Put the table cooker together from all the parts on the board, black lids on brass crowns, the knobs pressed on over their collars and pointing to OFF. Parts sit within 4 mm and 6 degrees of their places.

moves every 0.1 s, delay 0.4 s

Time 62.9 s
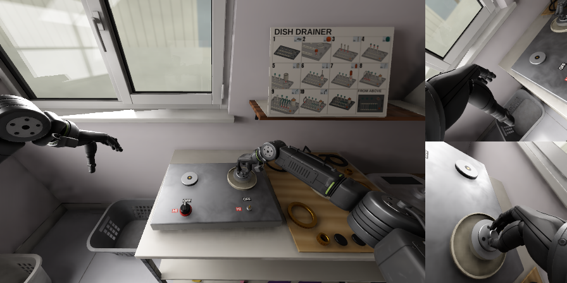C534 R534622368498600501429498570014t511526604i520552605m505554605r491536547l482535543e586574286 L417572335500600500475500403081t513510603i518411604m503410605r489410602l476412586e372559257

Rt500499500i499502500m500502500
Rt500498500i500502500m500502500
Rt500495500i500506500m500506500r500499501l500500501
Rt501492500i500508500r500499504l500499503
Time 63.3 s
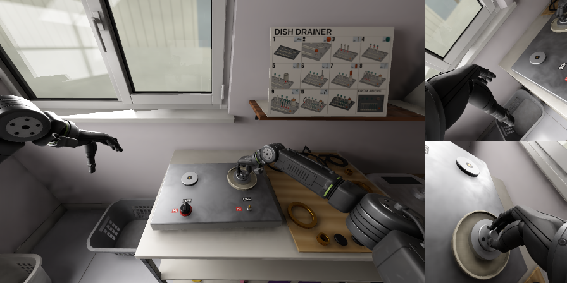C534 R534624367499600501429498570017t511524604i521553605m505555606r491536547l482535543e586575286 L417572335500600500475500403081t513510603i518411604m503410605r489410602l476412586e372559257

Ri500506500r500499503
Rt501497500r500499506l501499504
Rl501499503
Rl501499503
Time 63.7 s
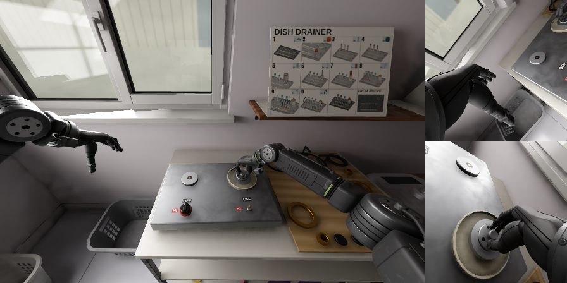C534 R534624367499600501429498570027t511520604i520559605m505560606r491535549l482534544e586575286 L417572335500600500475500403081t513510603i518411604m503410605r489410602l476412586e372559257

Rr500500502
Rl500500502
Rl500500501
hold
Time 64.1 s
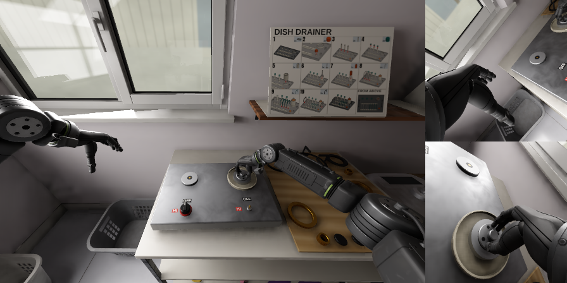C534 R534624367499600501429498570033t512517604i520562605m505562606r491534555l482533549e586575286 L417572335500600500475500403081t513510603i518411604m503410605r489410602l476412586e372559257

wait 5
R501499498
hold
hold
hold
R503489498
R509480497501502501500
R524482494502508501500
R540494491503514501500t501502500i500497500m500496499
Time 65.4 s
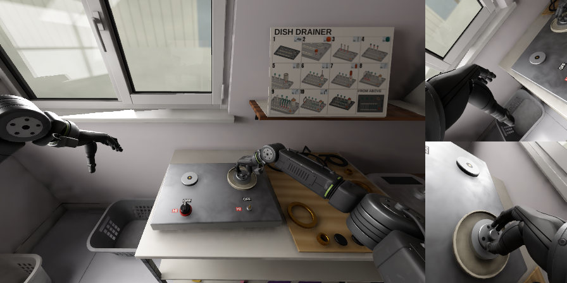C534 R535624367499600501429498570033t512517604i520562605m505562606r491534555l482533550e586575285 L417572335500600500475500403081t513510603i518411604m503410605r489410602l476412586e372559257

R553504488504519501500t501504500i500495500m500494499e538498474
R559508487504522501500t501504500i500495500m500495500
R560509486504523501500t500504500i500495500m500496500
R560509486504523501500t500503500
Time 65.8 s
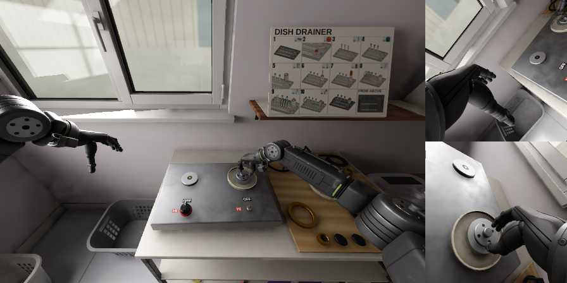C534 R541619366498600503435496576032t512517604i520561605m505561605r491534555l482533550e593573282 L417572335500600500475500403081t513510603i518411604m503410605r489410602l476412586e372559257

R560509486505523500500t500503500
R561509487505523500500t501509498i499495499m500495499r500500499
R560509487505523500500t500501500i499500500m500500501r501500500
R560509487504523501500t500507498i499496499m500496499e519501471
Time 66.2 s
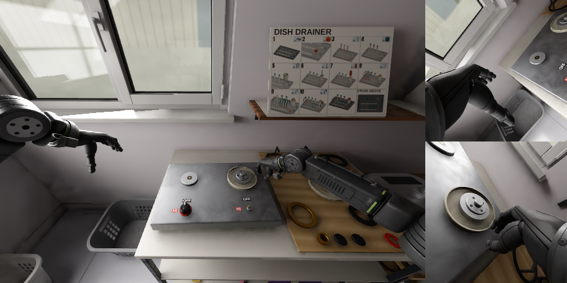C534 R558622362498600508454492588022t513521604i520556605m505555605r491534555l482533550e602573274 L417571335500600500475500403081t513510603i518411604m503410605r489410602l476412586e371559257

R560509487505523501500t499497501i501502500m500502500
R560509486505523501500m500502500
R560509486505523500500r499500500
R560509487504523500500
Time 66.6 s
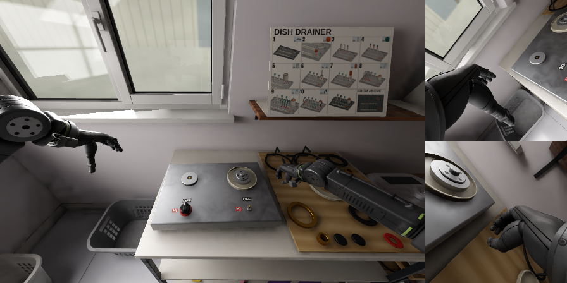C534 R579625358501599514480487597014t513526604i519553605m505553605r492534555l482533550e612575262 L417571335500600500475500403081t513510603i518411604m503410605r489410602l476412586e371559257

R560509487504523500500
R559509487504523500500
R558509487505522500500
R554508488505521500500
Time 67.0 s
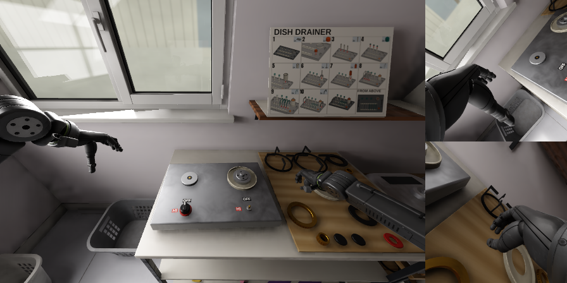C534 R602629353505598519510481598018t512524604i520554605m505554605r492534555l482533550e618576251 L417571335500600500475500403081t513510603i518411604m503410605r489410602l476412586e371559257

R545507490504517500500e502502494
R534505493503514500500
R520504495
hold
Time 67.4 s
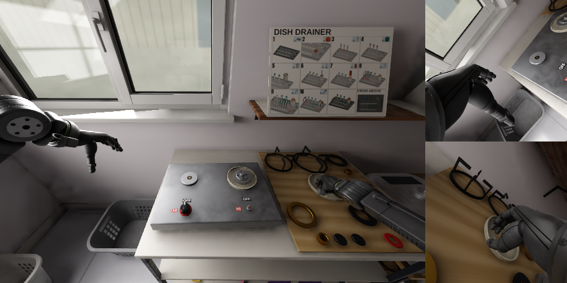C534 R620632350509597522533477591018t512524604i520554605m505555605r491534555l482533550e619578246 L417571335500600500475500403081t513510603i518411604m503410605r489410602l476412586e371559257

hold
hold
hold
hold
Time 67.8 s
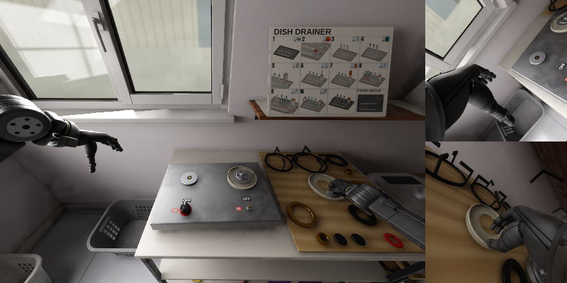C534 R632634347512596523546474585018t512524604i520554605m505555605r491534555l482533550e619579244 L417571335500600500475500403081t513510603i518411604m503410605r489410602l476412586e371559257

hold
R499499500
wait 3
R500510499500501500500
R501520500
R501525500
